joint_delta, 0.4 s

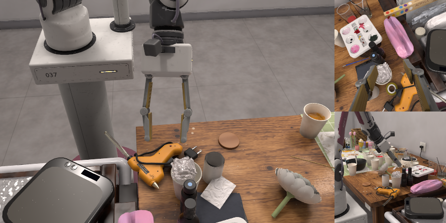R joints -42 24 117 -67 30 -69, 515 268 197, 60 -8 -79, -20 -98 -5, 60. Camera 952 226 677, -72 7 -69, 10 100 0

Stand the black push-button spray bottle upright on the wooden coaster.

R502562427490467412499
